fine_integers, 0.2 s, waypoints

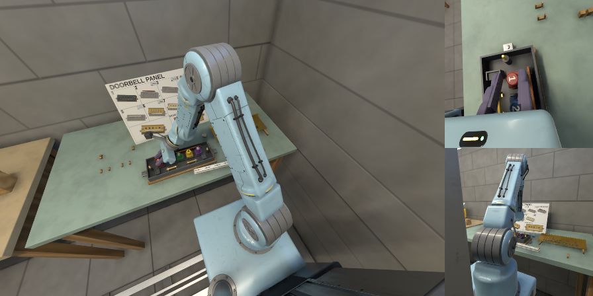R 464 284 63, 0 77 -64, 100 0 -1, 28. Base. Camera 9 156 615, 57 -23 -79, -38 -93 0
46432,28437,6329,-17002,-16930,-7935,2825,0,0,0

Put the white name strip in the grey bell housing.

46432,28438,8130,-17005,-16940,-7935,2825,3,5,0
